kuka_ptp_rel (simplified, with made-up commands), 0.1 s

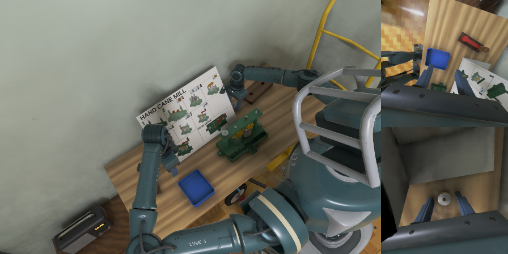R joints 75 17 -84 46 86 -77 -67, 608 -144 18, -1 14 -99, 100 8 0, 53. L joints 110 69 -93 111 -78 103 -46, 399 330 256, 0 0 -100, 100 3 0, 52. Torso joints 378. Base. Camera -23 404 1053, 53 -23 -82, -57 -81 -14

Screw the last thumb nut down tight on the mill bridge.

; hold
